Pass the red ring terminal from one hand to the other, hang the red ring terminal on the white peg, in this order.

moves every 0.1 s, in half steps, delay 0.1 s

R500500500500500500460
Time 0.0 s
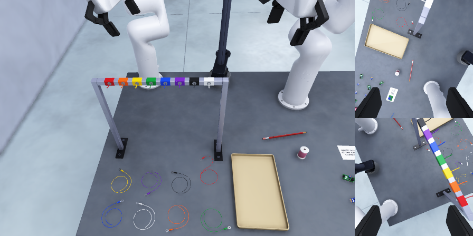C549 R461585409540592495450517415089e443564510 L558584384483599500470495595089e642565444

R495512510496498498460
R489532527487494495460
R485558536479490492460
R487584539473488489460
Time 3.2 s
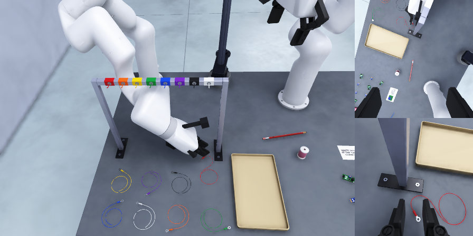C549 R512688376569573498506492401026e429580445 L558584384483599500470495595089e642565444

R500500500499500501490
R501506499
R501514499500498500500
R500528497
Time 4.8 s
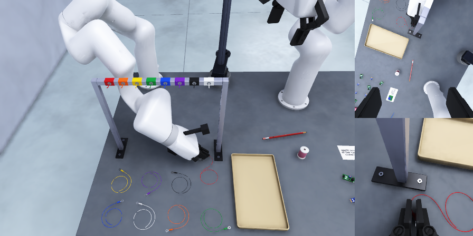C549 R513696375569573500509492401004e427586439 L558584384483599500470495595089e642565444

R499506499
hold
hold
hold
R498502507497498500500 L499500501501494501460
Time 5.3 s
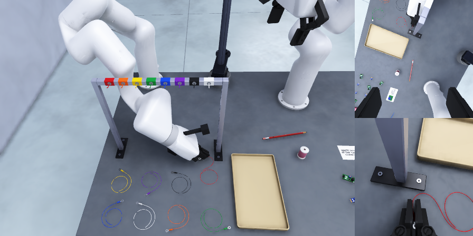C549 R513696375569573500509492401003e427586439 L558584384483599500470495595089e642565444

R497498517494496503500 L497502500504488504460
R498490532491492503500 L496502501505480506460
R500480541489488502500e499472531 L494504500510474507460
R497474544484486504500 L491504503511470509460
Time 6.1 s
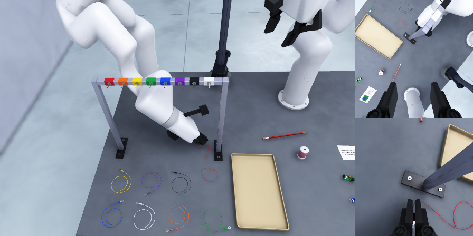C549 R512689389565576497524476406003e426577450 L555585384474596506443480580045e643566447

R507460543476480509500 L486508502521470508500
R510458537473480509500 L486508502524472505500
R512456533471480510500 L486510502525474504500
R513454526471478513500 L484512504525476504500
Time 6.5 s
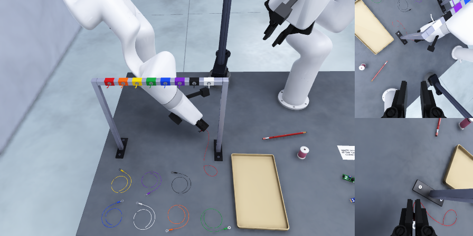C549 R513681398560579491538462416003e427570463 L553587385467594514428466561020e642565448

R516454520473480515500 L486508505523478504500
R517452512473480515500 L484512504524480499500
R520450509471480516500 L486512502524482499500
R520450503471482516500 L486510502523484498500e484494485
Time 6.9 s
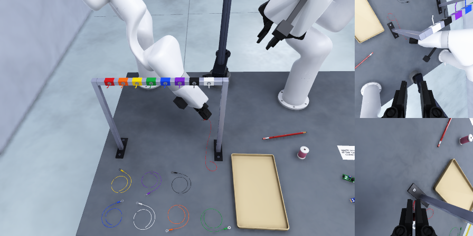C549 R516671402553583483555450433003e431565476 L549589386463590524420456541020e639564447

R521450499471482516500 L484508504523486498500e481494482
R521448494471482519500 L483512502523488495500e474492484
R523446492472482520500 L486512502524490494500
R523444489472484520500 L486510502523490492500
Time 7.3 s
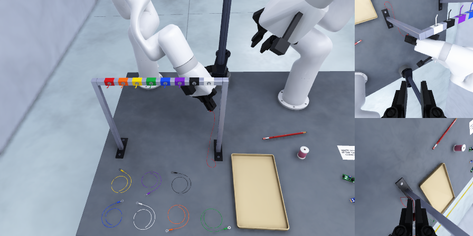C549 R521660402545584471570446452003e436562487 L546591386462586535415453524020e634563444

R523444487472484520500 L484512501522490491500
R523442487474484522500 L484510501522492491500
R523438484474484522500 L487512501524492488500
R523436484474484522500 L489510500524492488500
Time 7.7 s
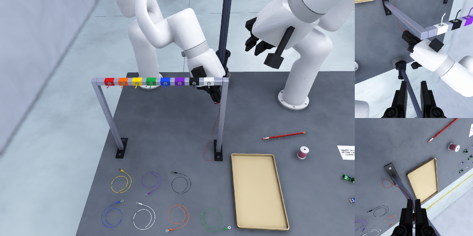C549 R525648399536584459582451472003e440562495 L543594387465581547411456510020e626561440

R523438484475484523500 L487514498525492485500
R523432487477484525500 L487512498525494482500
R522430488477486525500 L489512500525494480500
R520428492477486525500 L490512498528494477500
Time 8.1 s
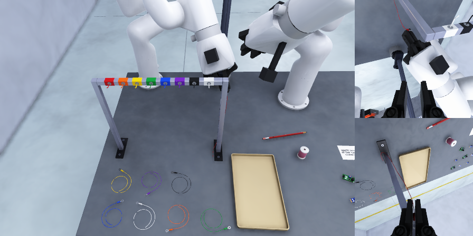C549 R530635396528581448592463491003e443562498 L540596387471576559406466498020e615560436

R517430498479486525500 L493512496528494474500
R515428505482486522500 L493512496526496473500
R512434510484488521500 L495510494525496471500
R509442513485490516500 L496510496524498472500
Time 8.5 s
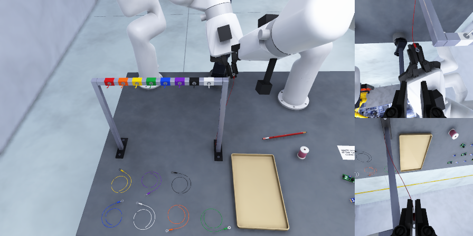C549 R534619395520576438598479506003e443562500 L538598386482568571402486488020e600563429

R507452513490494512500 L496508498519500477500
R504466513494496508500 L499504499513500482500
R502476511496496507500 L500504497509498486500
hold
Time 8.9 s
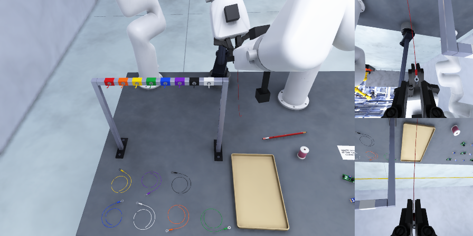C549 R536609398517572433599490513003e442562502 L538600385492560579401505486020e590567422

L500500500501500499500
hold
R500500500
hold
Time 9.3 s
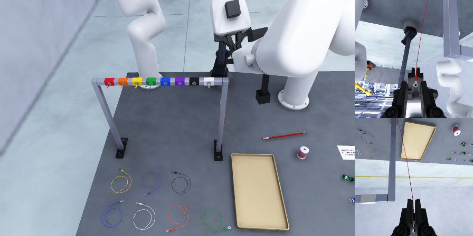C549 R536607399516572432599491514003e441563503 L538600385493559581401508486020e589568421

hold
hold
hold
hold
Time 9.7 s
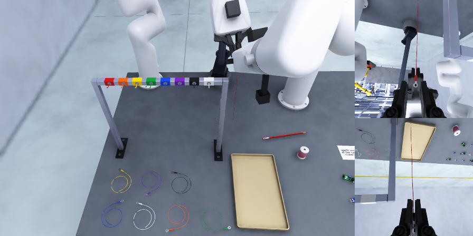C549 R536607399516572433599491514003e441563503 L538600385493559581401508486020e589568421

hold
hold
hold
hold
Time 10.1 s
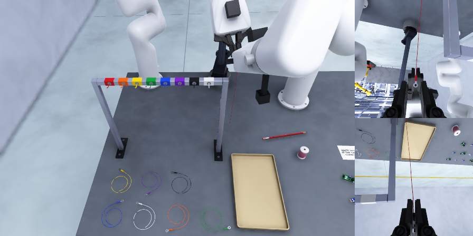C549 R536607399516572433599491514003e441563503 L538600385493559581401508486020e589568421

hold
hold
hold
hold
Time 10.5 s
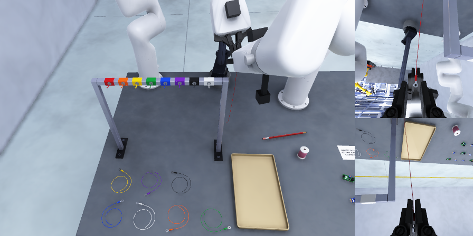C549 R536607399516572433599491514003e441563503 L538600385493559581401508486020e589568421

hold
hold
hold
hold
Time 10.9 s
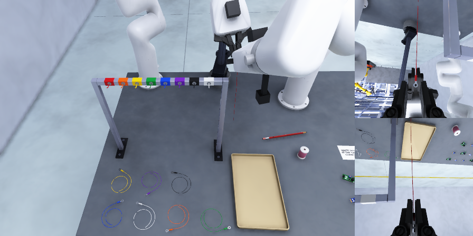C549 R536607399516572433599491514003e441563503 L538600385493559581401508486020e589568421

hold
hold
hold
hold
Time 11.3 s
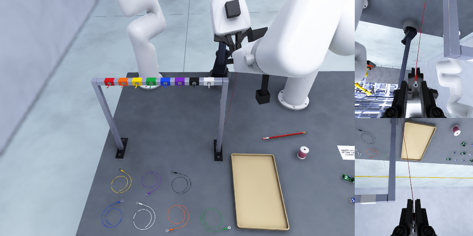C549 R536607399516572433599491514003e441563503 L538600385493559581401508486020e589568421

hold
hold
hold
hold
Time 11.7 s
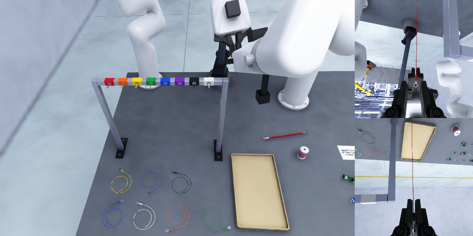C549 R536607399516572433599491514003e441563503 L538600385493559581401508486020e589568421

hold
hold
hold
hold
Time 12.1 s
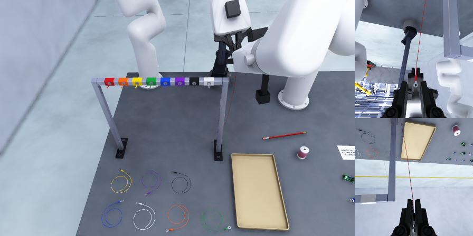C549 R536607399516572433599491514003e441563503 L538600385493559581401508486020e589568421

hold
hold
hold
hold
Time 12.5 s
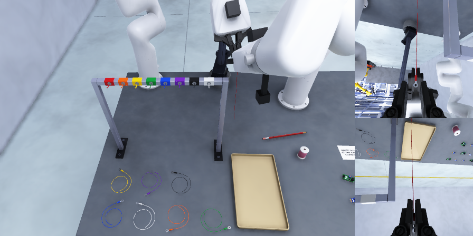C549 R536607399516572433599491514003e441563503 L538600385493559581401508486020e589568421

L497508511
L494516522
L492516524
L495510518500500500500
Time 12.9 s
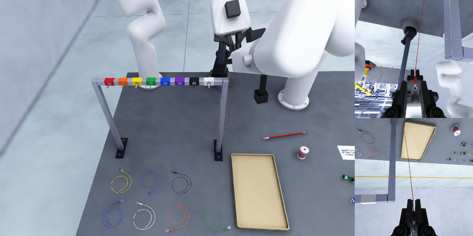C549 R536607399516572433599491514003e441563503 L537602388493559581401508486020e590567423

L498508513
L498506507
hold
hold
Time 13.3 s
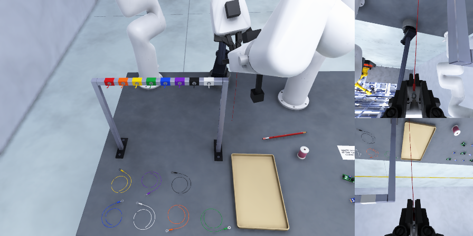C549 R536607399516572433599491514003e441563503 L536604391494558581401508486020e592566425

L500498500500500500487
hold
L500500500
hold
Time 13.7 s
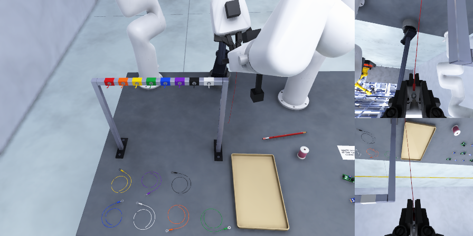C549 R536607399516572433599491514003e441563503 L536604391494558581401508486019e592566425

hold
L500500500500500500497
hold
hold
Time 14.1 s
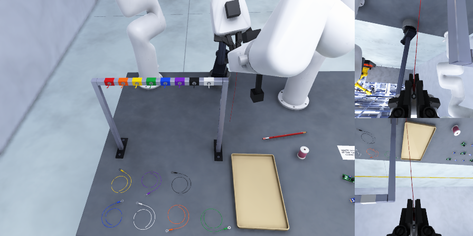C549 R536607399516572433599491514003e441563503 L536604391494558581401508486007e592566425

R500500500
hold
hold
hold
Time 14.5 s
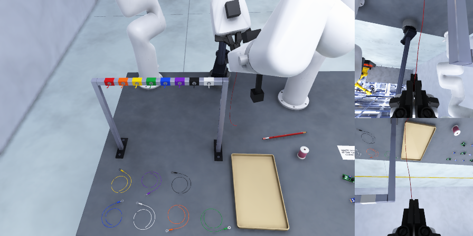C549 R536607399516572433599491514000e441563503 L536604391494558581401508486003e592566425

hold
hold
hold
hold
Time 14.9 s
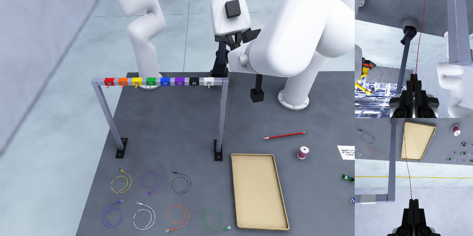C549 R536607399516572433599491514000e441563503 L536604391494558581401508486003e592566425

hold
hold
hold
hold
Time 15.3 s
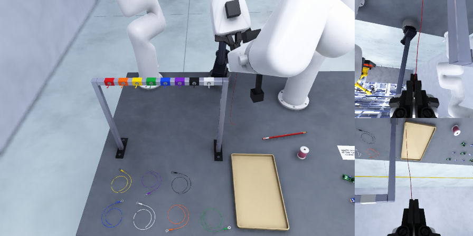C549 R536607399516572433599491514000e441563503 L536604391494558581401508486003e592566425

hold
hold
hold
hold
